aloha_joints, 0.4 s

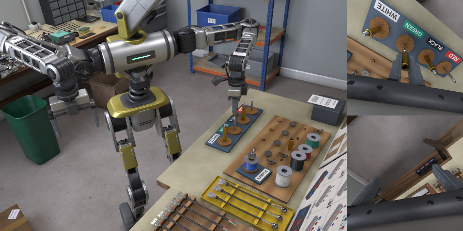R joints -13 127 21 118 -56 78 -145, 352 -305 291, 0 0 -100, 0 100 0, 110. L joints 96 86 -104 133 -95 84 -83, 298 323 132, 0 1 -100, -77 64 0, 14. Torso joints 419. Base. Camera 1229 -304 868, -77 29 -56, 39 92 -7
[1.673, 1.508, -1.810, 2.324, -1.664, 1.470, -1.450, 0.13, -0.231, 2.219, 0.372, 2.052, -0.970, 1.358, -2.528, 1.00, 0.419, 0.000, 0.000, 0.000]

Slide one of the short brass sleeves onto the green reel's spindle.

[1.658, 1.505, -1.818, 2.321, -1.680, 1.454, -1.448, 0.00, -0.231, 2.219, 0.372, 2.052, -0.970, 1.358, -2.528, 1.00, 0.419, 0.000, 0.000, 0.000]
